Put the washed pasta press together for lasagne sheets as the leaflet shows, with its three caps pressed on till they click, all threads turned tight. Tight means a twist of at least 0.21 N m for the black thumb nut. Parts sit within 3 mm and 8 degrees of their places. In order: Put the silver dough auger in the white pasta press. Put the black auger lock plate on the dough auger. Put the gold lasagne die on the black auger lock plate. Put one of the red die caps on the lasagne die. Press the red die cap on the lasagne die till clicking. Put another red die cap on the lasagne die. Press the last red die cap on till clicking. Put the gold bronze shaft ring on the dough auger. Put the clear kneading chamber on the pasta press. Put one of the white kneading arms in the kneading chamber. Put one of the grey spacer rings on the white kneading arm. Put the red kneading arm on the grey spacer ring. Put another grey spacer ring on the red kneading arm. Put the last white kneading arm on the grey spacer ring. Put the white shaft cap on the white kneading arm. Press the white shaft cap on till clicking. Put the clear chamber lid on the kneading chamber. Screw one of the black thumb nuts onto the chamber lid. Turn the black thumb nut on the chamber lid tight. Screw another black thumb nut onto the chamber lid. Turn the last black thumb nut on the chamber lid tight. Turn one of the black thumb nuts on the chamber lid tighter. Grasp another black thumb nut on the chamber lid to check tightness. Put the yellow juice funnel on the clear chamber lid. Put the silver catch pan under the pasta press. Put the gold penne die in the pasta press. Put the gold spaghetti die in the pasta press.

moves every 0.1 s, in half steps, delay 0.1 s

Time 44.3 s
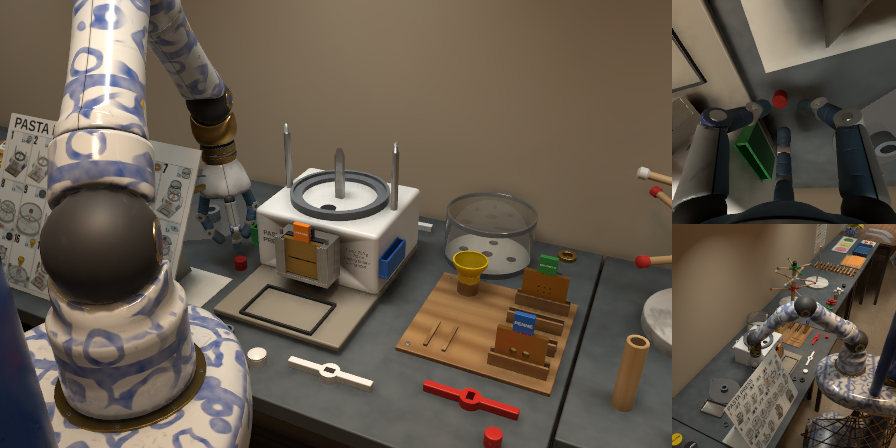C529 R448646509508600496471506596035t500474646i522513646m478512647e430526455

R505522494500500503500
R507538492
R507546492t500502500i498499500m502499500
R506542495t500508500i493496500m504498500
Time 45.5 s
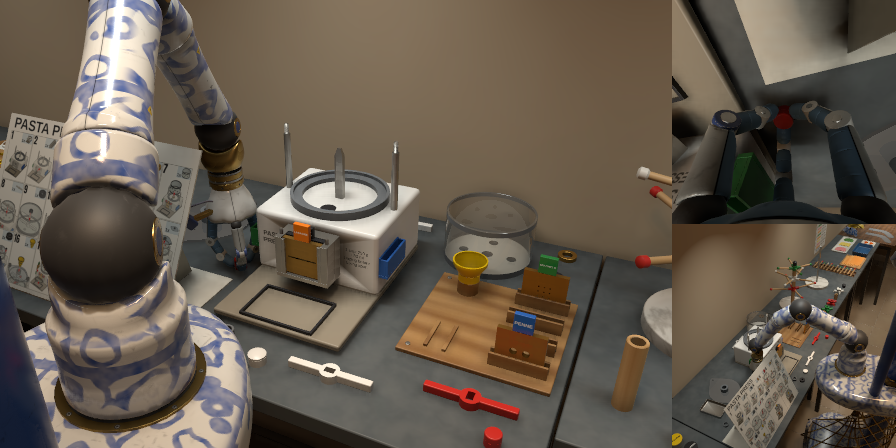C529 R450657507507600496471506596016t500485645i513507645m485509645e432532459

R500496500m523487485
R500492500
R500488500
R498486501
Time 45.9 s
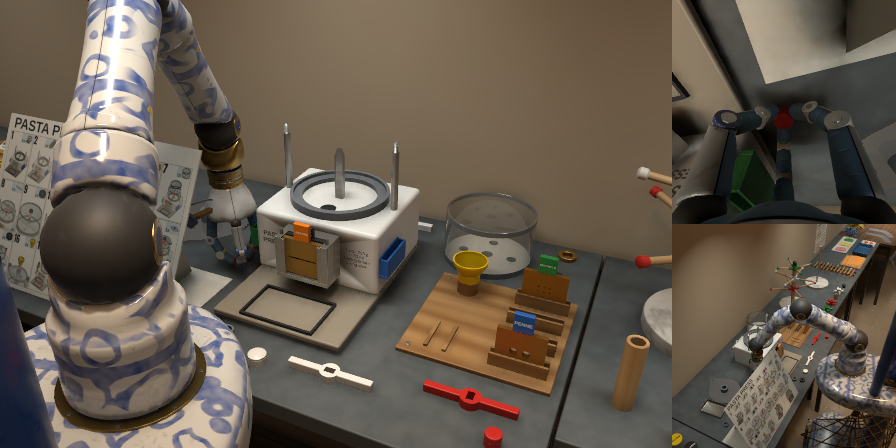C529 R450656507507600496471506596016t500485645i513507645m484509645e432531459

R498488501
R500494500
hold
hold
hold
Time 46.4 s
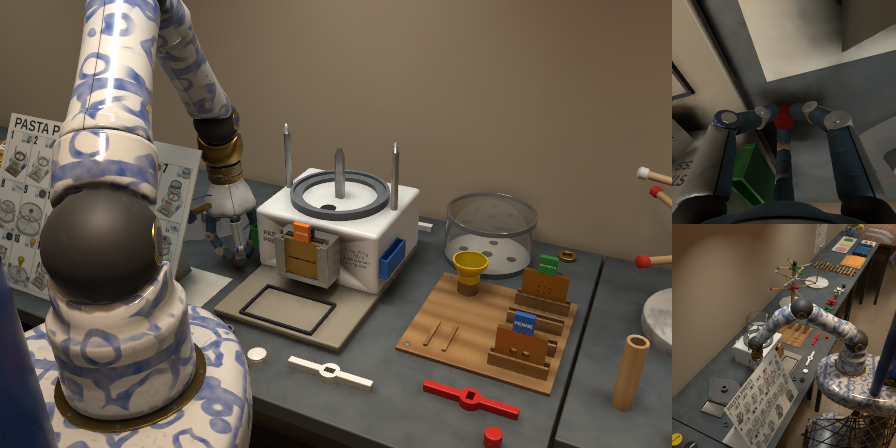C529 R450654507507600496471506596016t500485645i513507645m484509645e432530458

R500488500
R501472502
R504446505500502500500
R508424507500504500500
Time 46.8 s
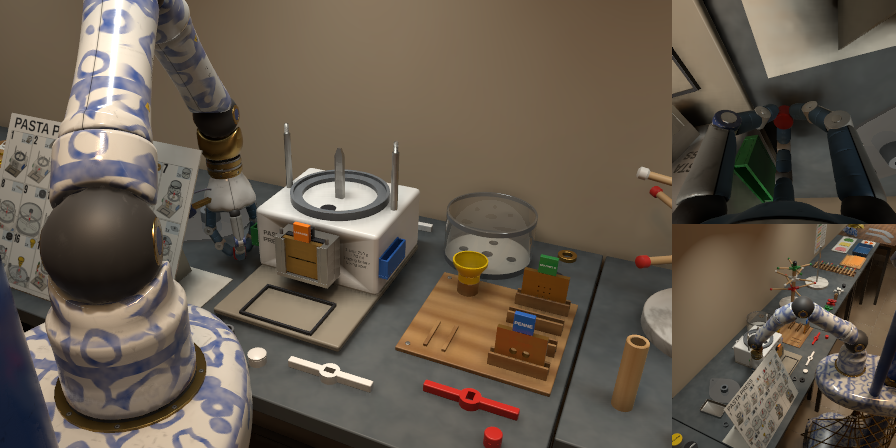C529 R450650507507600496471506596016t500485645i513507645m484509645e432529457

R513404510500506500500t500519489i476487483m525486483
R517394512500508500500t500522487i473485480m528484480
R521390514499508498500t500524485i470483477m530482477e499464466
R524388515499508498500t500525484i469482475m532481475e500470470
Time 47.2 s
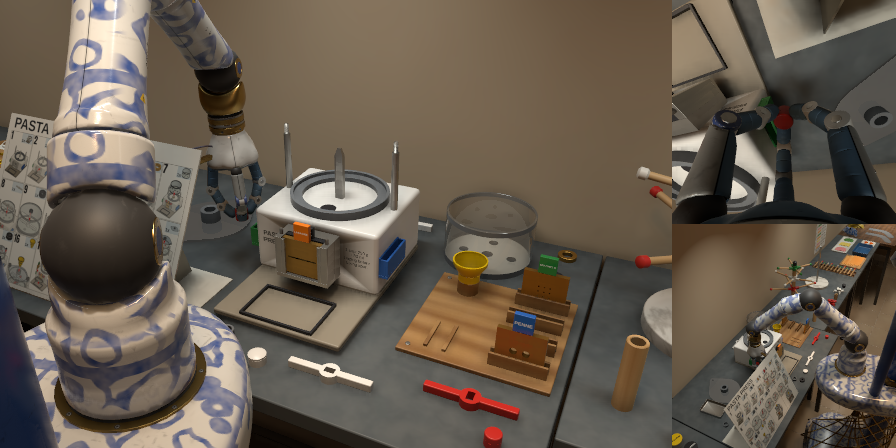C529 R453627510507600496476505597016t500485645i513508645m484509645e433518448

R524390515498508501500e505474474
R527390512498510501500m532482475
R528392511500510500500
R528392511499508498500
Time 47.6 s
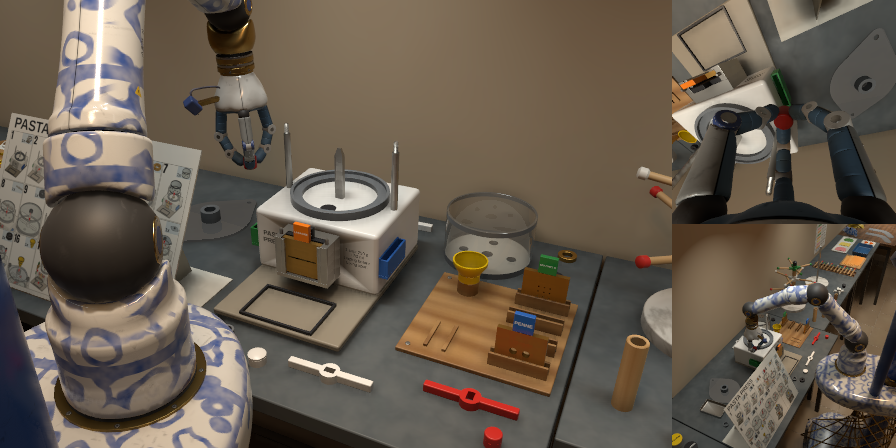C529 R458607513506600496482506598016t500485645i513507645m484508645e434514443

R529390508499508498500
R529392505500508500500
R530390503500508500500
R530392500500508500500
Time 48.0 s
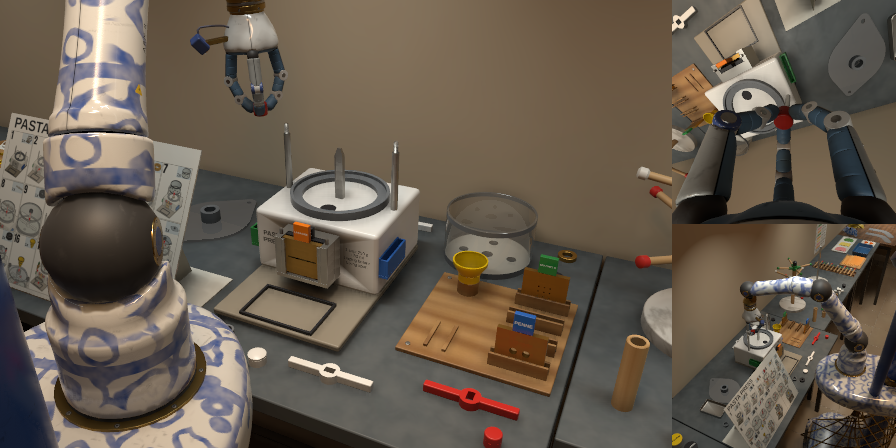C529 R465581514506600496488505599016t500485645i513507645m484509645e437510439

R531392494500508500500
R529394485499508498500
R529398473499508498500
R527410462498508501500
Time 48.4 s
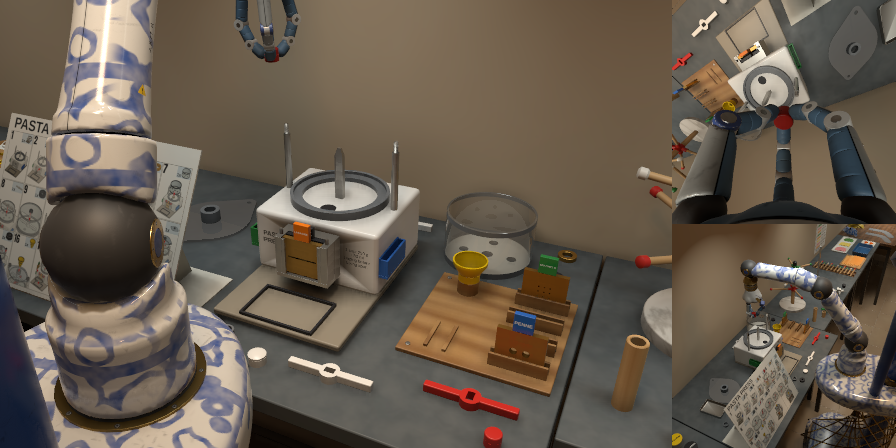C529 R471558511507600495494505600016t500485645i513507645m484509645e441510438

R520446447498508501500
R512484436500508500500
R502534433499508498500t500523486i472484478m530483478
R497570437499508498500t500524485i471483477m531482477
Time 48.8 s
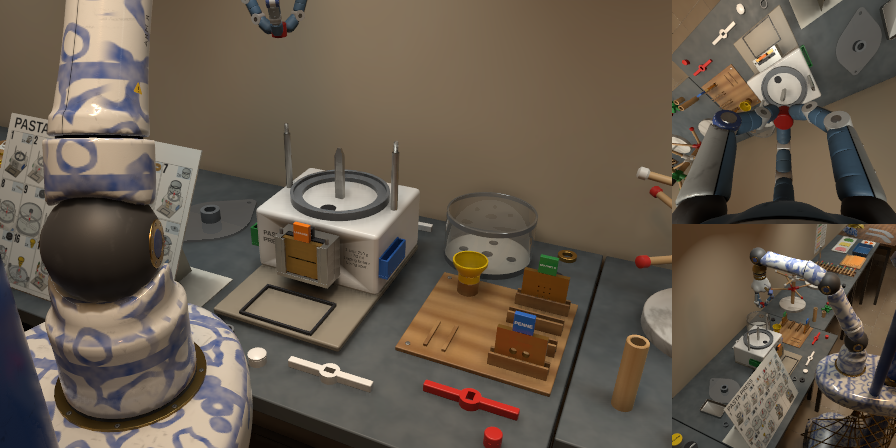C529 R473552500506600495500505600016t500485645i513508645m484509645e441505431

R494596449499508498500t500525484i469482475m532482475
R491604459500508500500
R491606472500510500500
R493608478500510500500
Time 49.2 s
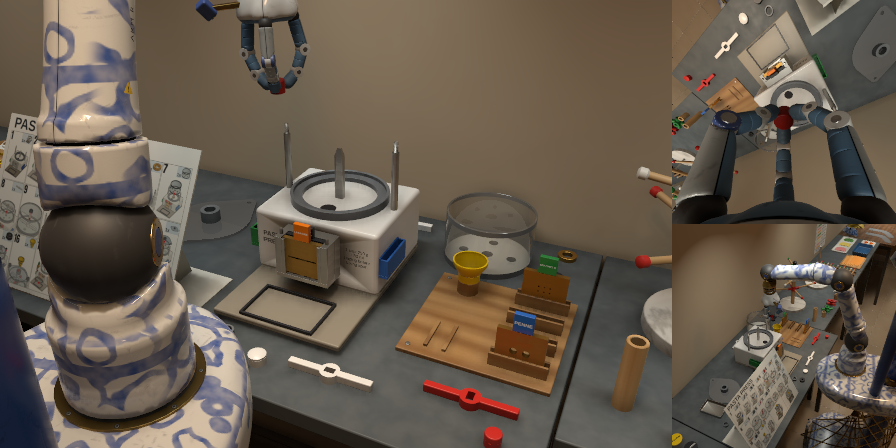C529 R472573490506600495506505600016t500485645i513508645m484509645e439499419

R494610482500508500500
R494612485500508500500
R494612489500508500500e492516536
R497610492500506500500
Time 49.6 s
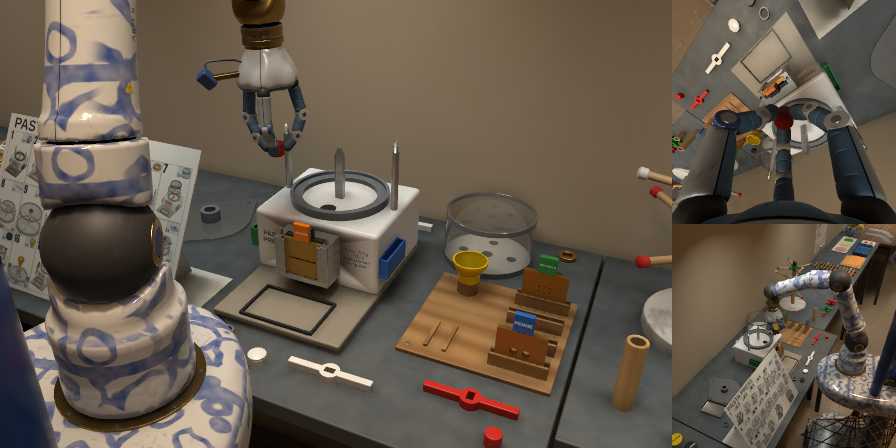C529 R471599486506600494513506599016t500485645i513508645m484509645e438501423

R499600496
R499586496
R499562498
R500538500
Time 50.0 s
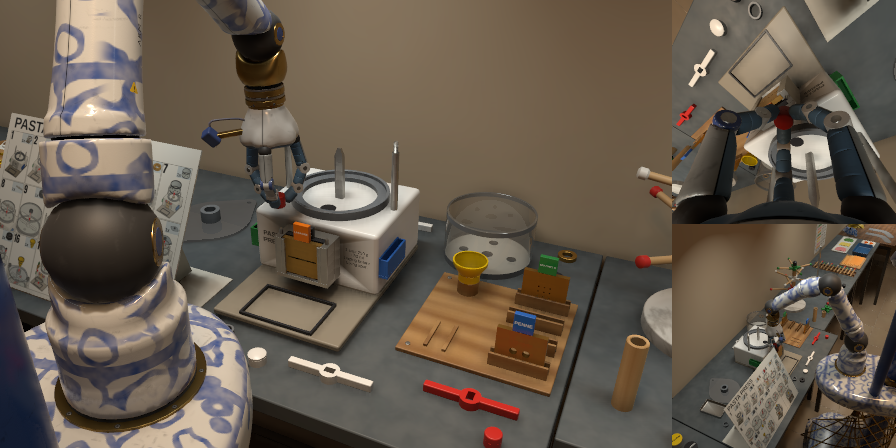C529 R471618486506600493514506599016t500485645i513508645m484509645e438506432

R500518500t499523486i472483478m530483478
Rt499517491i478487485m523487485
hold
hold
